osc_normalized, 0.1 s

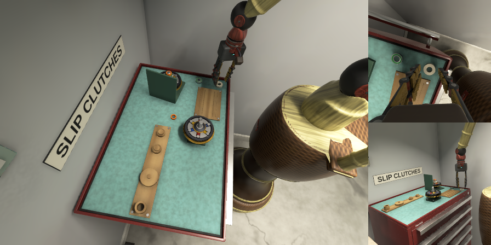R 443 -83 46, 0 -1 -100, -86 -50 0, 46. Camera 452 542 609, 11 -51 -85, -94 -33 8

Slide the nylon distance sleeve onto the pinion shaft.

[0.001, -0.001, -0.040, 0.000, 0.000, 0.000, 0.30]
